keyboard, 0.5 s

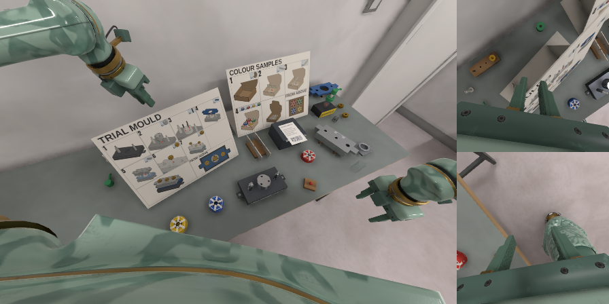R 443 520 137, 0 100 -1, 9 -1 -100, 63. L -243 305 388, 13 95 27, 91 -1 -42, 21. Base. Camera 612, 0 83 56, 100 0 0

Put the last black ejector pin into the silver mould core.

L> a102 f53 w21
